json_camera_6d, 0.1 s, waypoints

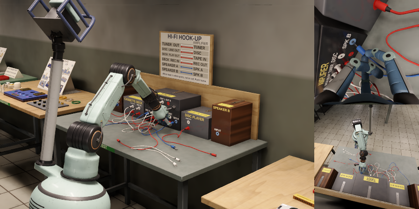R 69 113 2410, 47 64 61, -57 75 -35, 14, tips 0 28 102, 8 0 142, -8 -1 142. Base. Camera 745, 0 -97 -24
{"arm": {"position": [0.069, 0.113, 2.410], "rotation": [0.678, 0.179, -0.713, -0.565, 0.747, -0.350], "gripper": 0.014, "thumb": [0.000, 0.028, 0.102], "index": [0.008, 0.000, 0.142], "middle": [-0.008, -0.001, 0.142]}, "base": [0.000, 0.000, 0.000]}

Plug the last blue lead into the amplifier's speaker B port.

{"arm": {"position": [0.070, 0.109, 2.411], "rotation": [0.676, 0.168, -0.718, -0.562, 0.748, -0.354], "gripper": 0.011, "thumb": [0.000, 0.028, 0.102], "index": [-0.006, -0.001, 0.134], "middle": [0.006, -0.002, 0.134]}, "base": [0.000, 0.000, 0.000]}
